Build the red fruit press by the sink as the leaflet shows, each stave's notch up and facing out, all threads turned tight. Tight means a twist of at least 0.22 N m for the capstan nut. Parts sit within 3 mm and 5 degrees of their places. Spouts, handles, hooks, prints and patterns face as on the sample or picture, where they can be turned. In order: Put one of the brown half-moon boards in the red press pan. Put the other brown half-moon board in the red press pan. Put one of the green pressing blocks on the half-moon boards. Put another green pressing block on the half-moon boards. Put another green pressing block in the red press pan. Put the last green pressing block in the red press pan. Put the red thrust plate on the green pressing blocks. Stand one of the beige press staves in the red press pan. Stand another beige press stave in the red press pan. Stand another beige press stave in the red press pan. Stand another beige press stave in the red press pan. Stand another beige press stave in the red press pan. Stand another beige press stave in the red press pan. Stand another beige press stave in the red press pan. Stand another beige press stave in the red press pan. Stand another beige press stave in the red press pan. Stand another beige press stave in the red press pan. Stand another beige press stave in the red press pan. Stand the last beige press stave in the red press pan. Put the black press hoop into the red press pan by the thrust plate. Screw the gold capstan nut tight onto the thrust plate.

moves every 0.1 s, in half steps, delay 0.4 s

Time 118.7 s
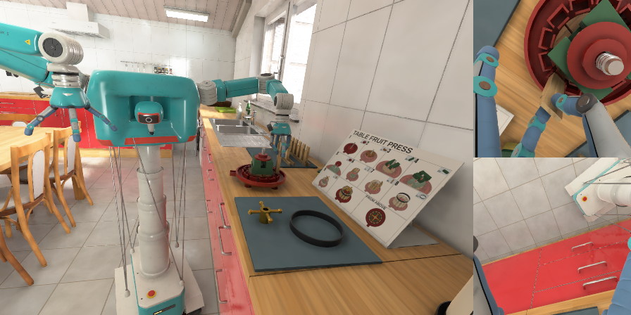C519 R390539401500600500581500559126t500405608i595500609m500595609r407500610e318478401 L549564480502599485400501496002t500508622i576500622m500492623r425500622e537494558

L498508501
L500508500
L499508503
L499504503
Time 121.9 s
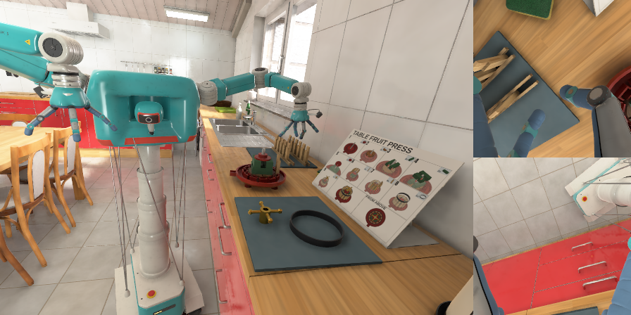C519 R390539402500600500581500559126t500405608i595500609m500595609r407500610e318478401 L579551516513599505531501405028t500521624i596500609m500479623r404500609e530487571

L557516568500408500500e520520467
L553526563499416498500
L537538544501438497500
L519552527501462497500
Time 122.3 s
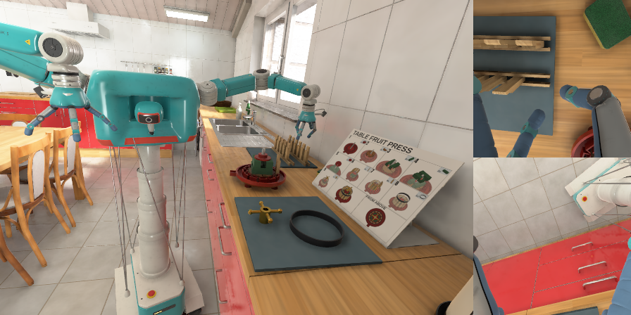C519 R390539402500600500581500559126t500405608i595500609m500595609r407500610e318478401 L591553530507599512587500450028t500521624i596500609m500479623r404500609e531490569

L507552512501484497500
L502542506
L500524500500500500500
hold
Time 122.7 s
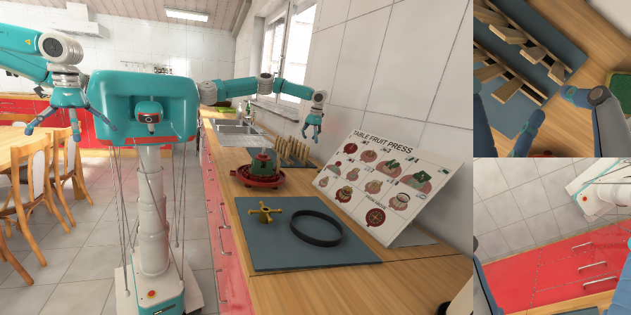C519 R390539402500600500581500559126t500405608i595500609m500595609r407500610e318477401 L602559542498599514600501508028t500521624i596500609m500479623r404500609e536495562

hold
hold
L498506501t500494500m500505500
L498514501
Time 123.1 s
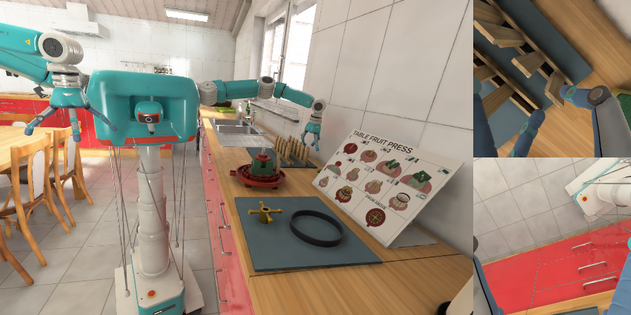C519 R390539402500600500581500559126t500405608i595500609m500595609r407500610e318477401 L603568544498599514599500516028t500521624i596500609m500479623r404500609e537499560

L498518501t500494500m500505500
L500518500t500494500m500505500
L500514500t500494500m500505500
L498508501t500494500m500505500
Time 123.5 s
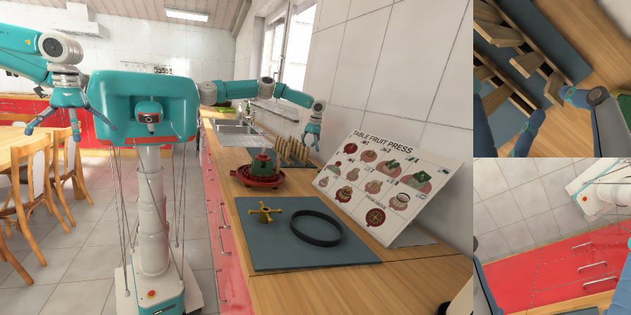C519 R390539402500600500581500559126t500405608i595500609m500595609r407500610e318477401 L603569543498599514599500516023t500518624i596500609m500481623r404500609e537499560

Lt500494500m500506500
Lt500494500m500506500
Lt500498499m500502499
Lt500493495i499500501m500511493r501500501
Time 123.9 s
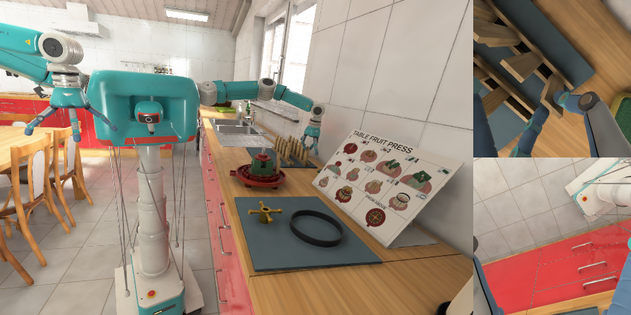C519 R390539402500600500581500559126t500405608i595500609m500595609r407500610e318477401 L603573543498599514599500516011t500511624i596500609m500487623r404500609e538501559

Lt500487490i495500504m500520486r504500503
L501494502t500483488m500524483r506500505
L498474501i495500504
L497450499500502500500i495500504r505500504
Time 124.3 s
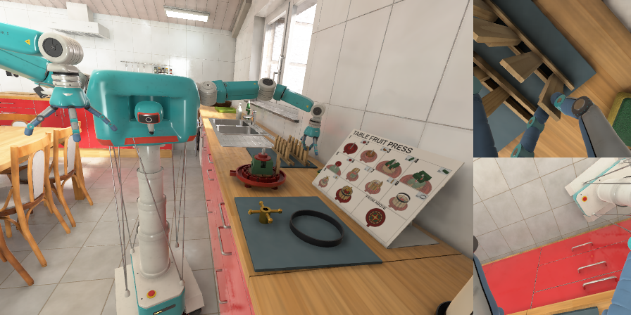C519 R390539402500600500581500559126t500405608i595500609m500595609r407500610e318477401 L602573543498599514599500516005t500507624i596500609m500489624r404500609e538501560

L488434490500516500500i495500504r505500504
L474430476500536500500i494500504r506500504
L454450455498562501500i494500504r506500504
L435474439499584503500i494500504r504500502
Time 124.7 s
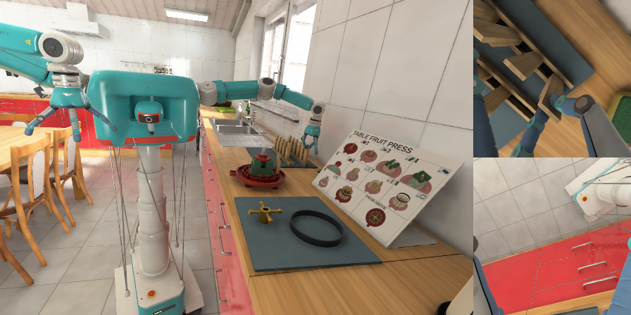C519 R390539402500600500581500559126t500405608i595500609m500595609r407500610e318477401 L602570543498599514599500515002t500506623i591500613m500491623r409500613e537500560

L428492431501596502500i494500503r504500502
L429496430500598500500i495500503r504500502
L431498434499598503500r505500503
L434498437499598503500i496500502r505500502
